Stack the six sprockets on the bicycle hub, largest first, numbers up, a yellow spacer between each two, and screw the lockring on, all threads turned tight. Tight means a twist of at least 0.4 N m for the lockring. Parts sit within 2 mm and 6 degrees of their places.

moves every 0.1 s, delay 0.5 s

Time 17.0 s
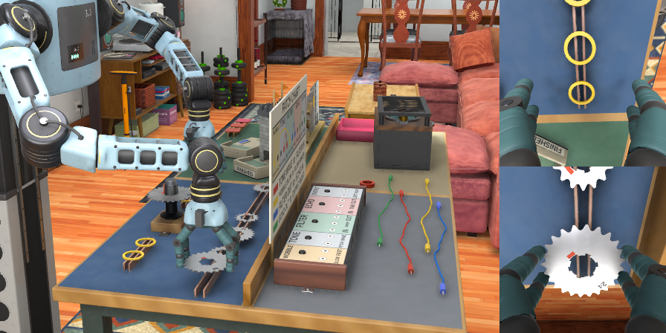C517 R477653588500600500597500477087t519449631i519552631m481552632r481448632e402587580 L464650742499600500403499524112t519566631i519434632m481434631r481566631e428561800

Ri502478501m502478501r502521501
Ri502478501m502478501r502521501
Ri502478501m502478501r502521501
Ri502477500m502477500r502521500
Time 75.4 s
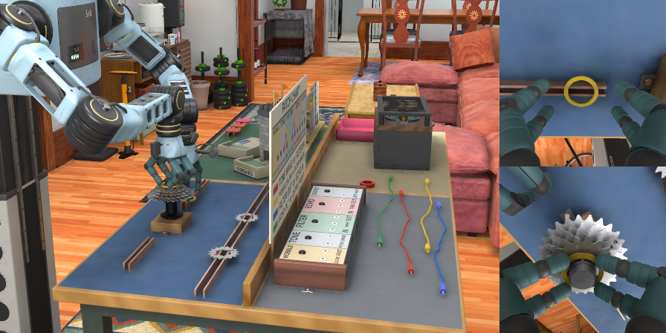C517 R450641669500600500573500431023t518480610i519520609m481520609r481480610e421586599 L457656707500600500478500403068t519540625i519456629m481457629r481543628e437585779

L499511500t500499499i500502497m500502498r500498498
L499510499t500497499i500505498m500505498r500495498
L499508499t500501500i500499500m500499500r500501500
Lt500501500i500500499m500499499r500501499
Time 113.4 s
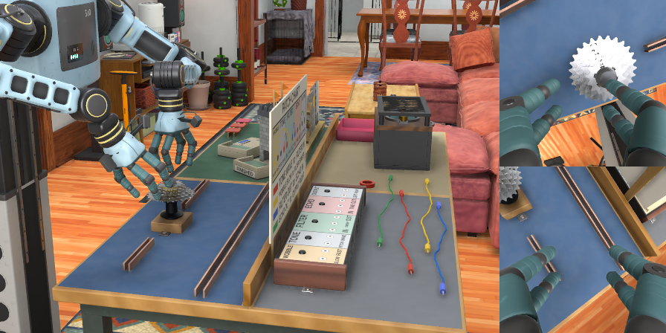C517 R447619606547585524568482429061t519461631i519539631m481539631r481462631e361543557 L453627685504600495438498421053t519534631i519465631m481466631r481534631e452579767

L510495572497517493500
L510496572497516493500
L511495572497516493500
L511495572497516492500
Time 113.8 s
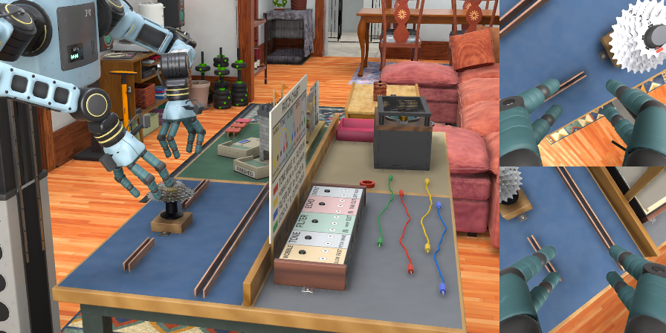C517 R447619606547585524568482429061t519461631i519539631m481539631r481462631e361543557 L456626704507599489426498433053t519534631i519465631m481466631r481534631e443570786

L511495571497516492500
L510496564498514492500
L508497554499512493500
L506498536499508495500
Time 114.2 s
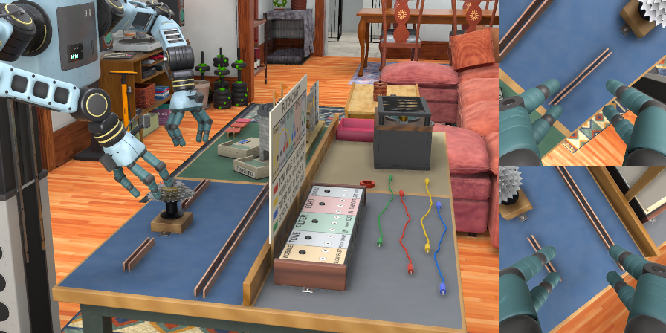C517 R447619607547585524568482429061t519461631i519539631m481539631r481462631e361543557 L460624729512598482414502449053t519534631i519465631m481466631r481534631e420544805

hold
L501500507500502499500
hold
hold
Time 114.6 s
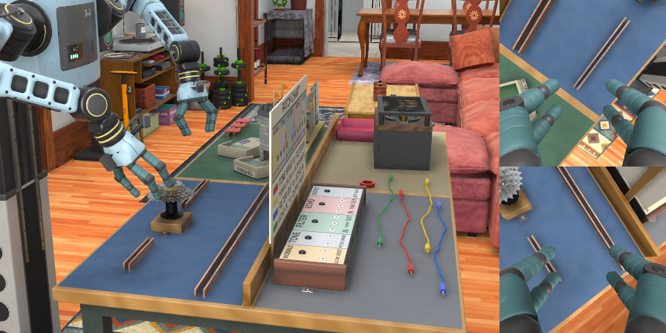C517 R447619606547585524568482429061t519461631i519539631m481539631r481462631e361544557 L463622750517596477407507464053t519534631i519465631m481466631r481534631e406528807

hold
B502503496
B508510485
B518521469
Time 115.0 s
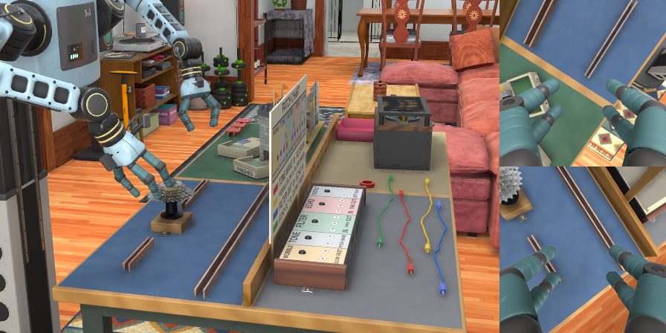C517 R447619607547585524568482429061t519461631i519539631m481539631r481462631e361544557 L465622757518595475405510469053t519534631i519465631m481466631r481534631e404526806

L502503502 B528532454
B536540441
B541545433
B543547429
B543547430
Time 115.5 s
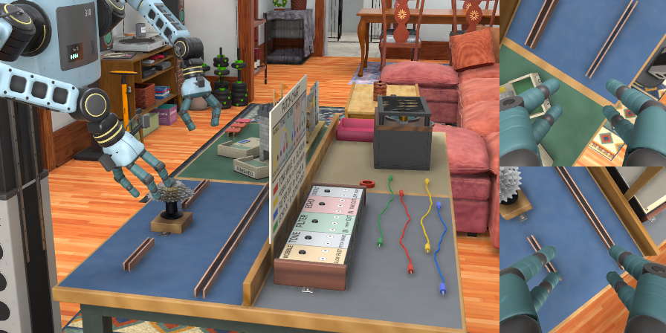C517 R446619606548584523566482427061t519461631i519539631m481539631r481462631e360544561 L468621756518595475405511472053t519534631i519465631m481466631r481534631e412526808

B539543435
B533537445
B524528458
B515518474
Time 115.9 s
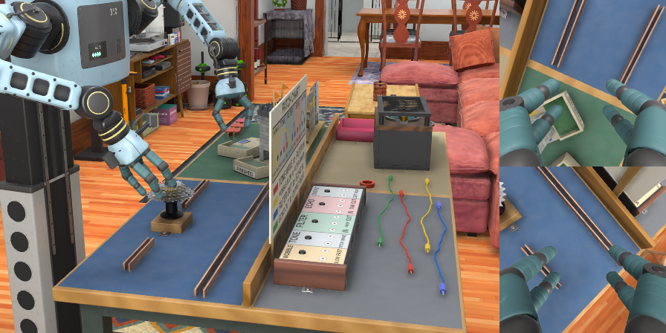C517 R452619607551585514553482417061t519461631i519539631m481539631r481462631e357544577 L498622752513595472401510488053t519534631i519465631m481466631r481534631e453526811

hold
hold
hold
hold
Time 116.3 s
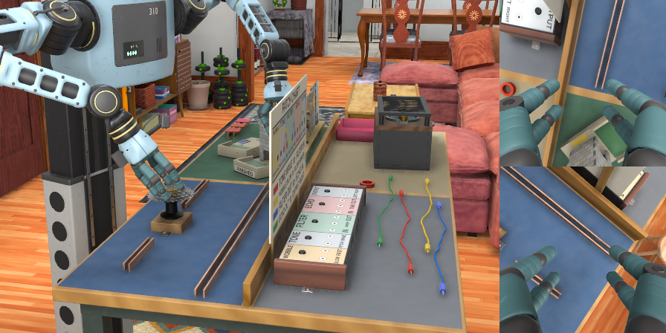C517 R456619606553585506539482410061t519461631i519539631m481539631r481462631e357543590 L524622742508595470401510504053t519534631i519465631m481466631r481534631e483526809

hold
hold
hold
hold
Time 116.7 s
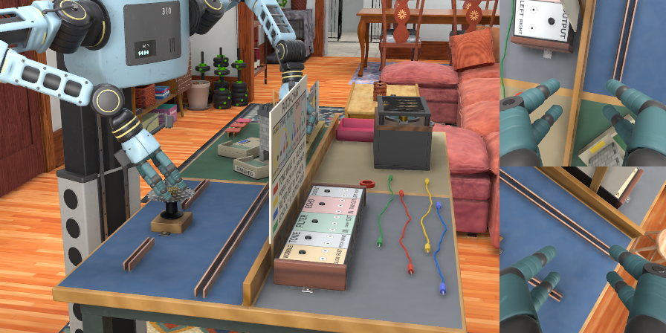C517 R456619606553585504535482408061t519461631i519539631m481539631r481462631e357543594 L531621738507595470401510509053t519534631i519465631m481466631r481534631e494526807

hold
hold
hold
hold
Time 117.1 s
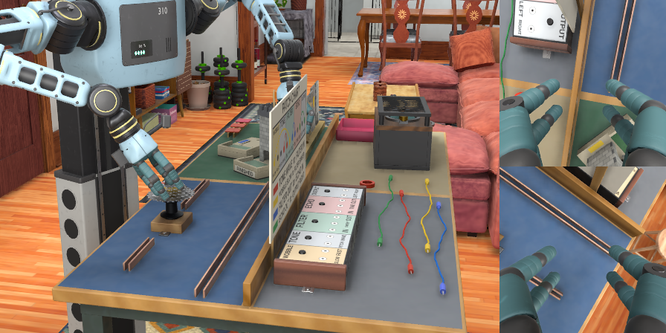C517 R456619606553585504535482408061t519461631i519539631m481539631r481462631e357544594 L531622738507595470401510509053t519534631i519465631m481466631r481534631e494526807

L514507502502498501500t500498500i500502500m500502500r500497500
L528512505504496502500i500504500m500504500r500496500
L547519507506494503500t500493499i500511499m500511498r500489498
L559523509508493504500t500498500i500503500m500503500r500497500
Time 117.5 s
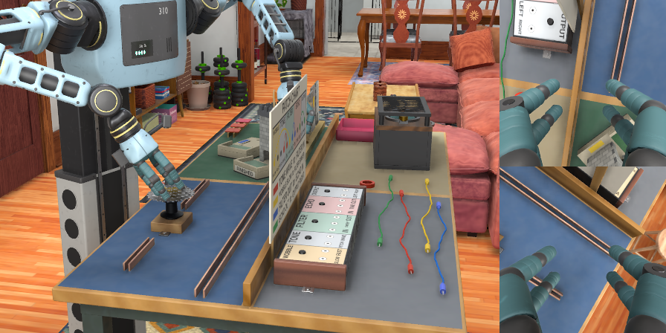C517 R456619606553585504535482408061t519461631i519539631m481539631r481462631e357544594 L531622738507595470401510509053t519534631i519465631m481466631r481534631e494526807

L566527510509491504500t500492499i500510498m500510498r500490498
L568529510510491504500t500501501i500498501m500497501r500503501
L567532510510490503500
L566534510511490503500m500495501
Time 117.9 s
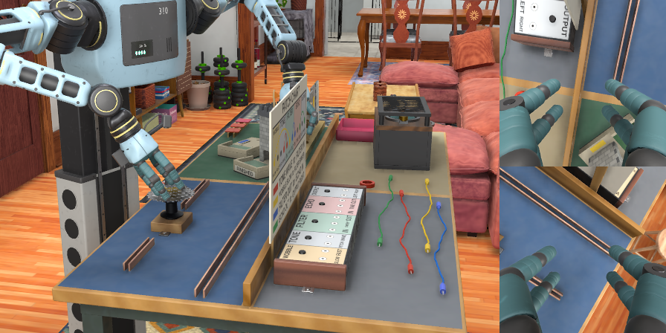C517 R456619606553585504535482408061t519461631i519539631m481539631r481462631e357544594 L535624739507596473401509507049t519533631i519468631m481468631r481531631e498530806

L565536510511490502500t500501500r500503500
L563537509511491502500i500499500
L550539507510491501500
L535539505509492501500
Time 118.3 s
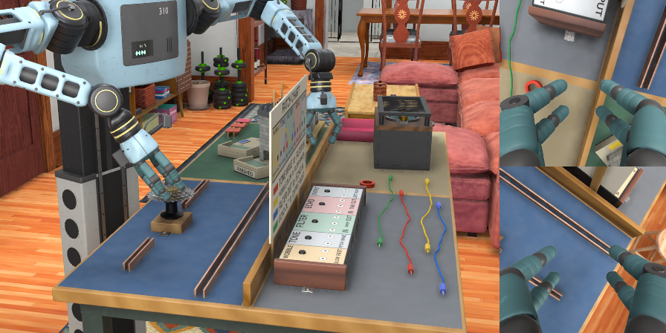C517 R456619606553585504535482408061t519461631i519539631m481539631r481462631e357543594 L556632742503598482400503499039t519528631i519474631m481474631r481526631e509544799

L519530503
hold
hold
hold
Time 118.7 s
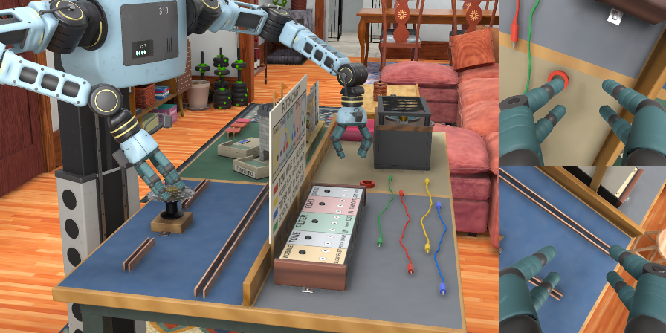C517 R456619606553585504535482408061t519461631i519539631m481539631r481462631e357543594 L577643745500600493401499489044t519530631i519470631m481470631r481530631e519560785

L500501501501500499500
hold
hold
hold
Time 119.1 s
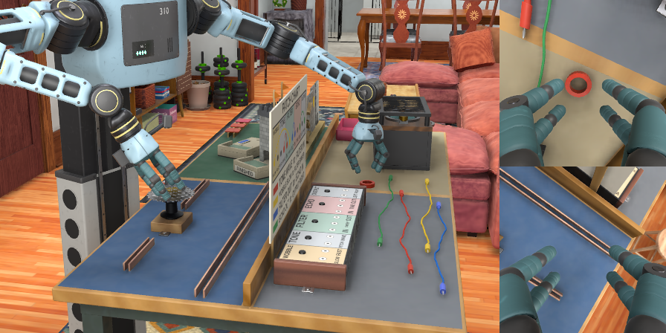C517 R456619606553585504535482408061t519461631i519539631m481539631r481462631e357543594 L583652746499600499401499483044t519530631i519470631m481470631r481530631e521566778

hold
L501514501
L502526502
L502532501
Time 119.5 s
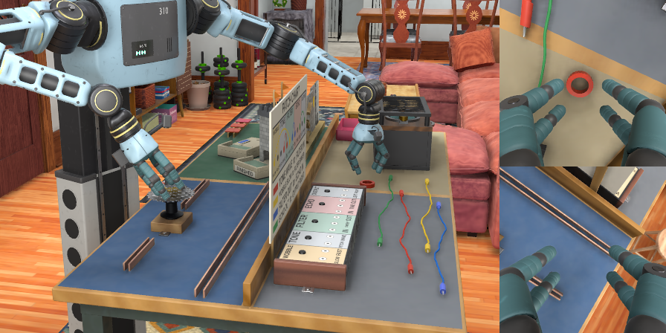C517 R456619606553585504535482408061t519461631i519539631m481539631r481462631e357543594 L584652746500600500401500483044t519530631i519470631m481470631r481530631e522566778

L501529501
L500519501
L499510501
hold
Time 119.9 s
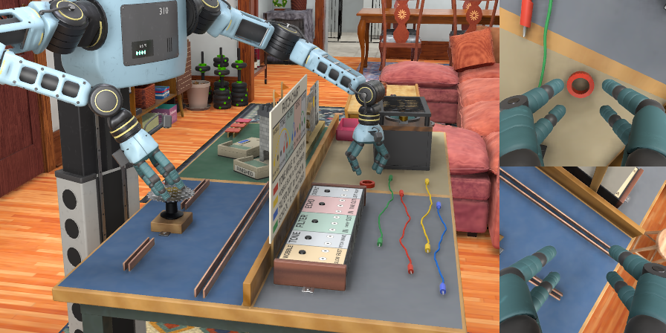C517 R456619606553585504535482408061t519461631i519539631m481539631r481462631e357543594 L584655746500600500401500483044t519530631i519470631m481470631r481530631e522568776

hold
L500501500
hold
hold
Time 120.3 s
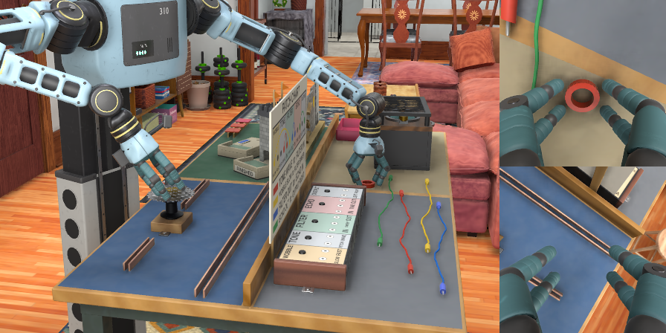C517 R456619606553585504535482408061t519461631i519539631m481539631r481462631e357543594 L584662747500600500401500483044t519530631i519470631m481470631r481530631e522571772

hold
hold
hold
L499500500
hold
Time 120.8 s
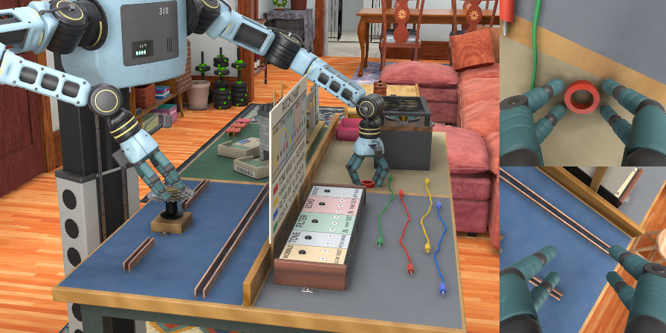C517 R456619606553585504535482408061t519461631i519539631m481539631r481462631e357543594 L584662746500600500401500483044t519530631i519470631m481470631r481530631e522572772

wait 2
Lt500495500i500506500m500505500r500495500
hold
Lt500495500m500505500r500495500
Lt500494500i500506500m500505500r500495500
Lt500494500i500506500m500505500r500495500
Lt500494500i500506500m500505500r500495500
Lt500494500i500506500m500505500r500495500
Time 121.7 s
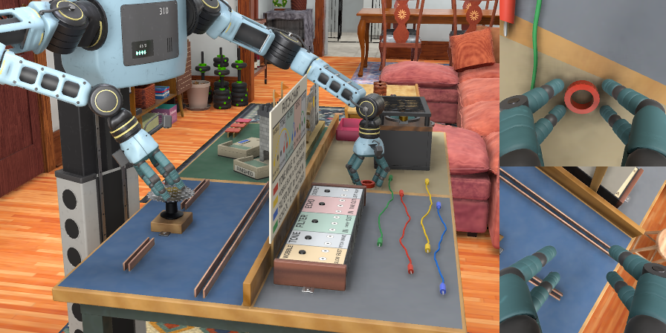C517 R456619606553585504535482408061t519461631i519539631m481539631r481462631e357543594 L584662746500600500401500483039t519528631i519473631m481472631r481528631e522572772

Lt500498499i500503499m500502499r500498499
Lt500494498i500510496m500509497r500491497
Lt500490496i500517493m500517494r500484494
Lt500487495i500521491m500521492r500480492
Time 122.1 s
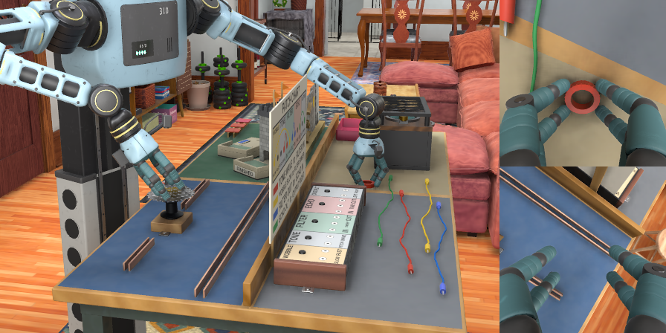C517 R456619606553585504535482408061t519461631i519539631m481539631r481462631e357543594 L584662746500600500401500483026t519521631i519479631m481478631r481523631e522572772

Li500519492m500519493
hold
Lr500482494
L500497500
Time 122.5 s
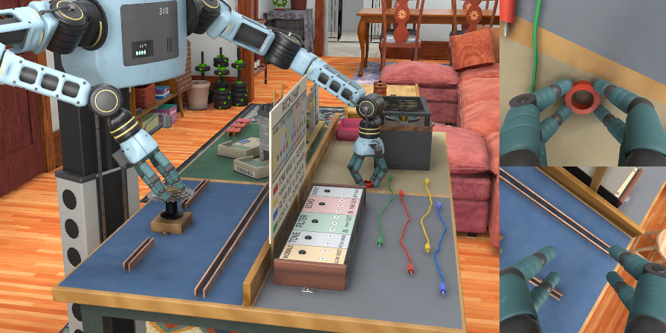C517 R456619606553585504535482408061t519461631i519539631m481539631r481462631e357543594 L584662746500600500401500483022t519519631i519481631m481479631r481521631e522572772

L500491500
L499480500
L497468500499500500500
L489459499498501499500
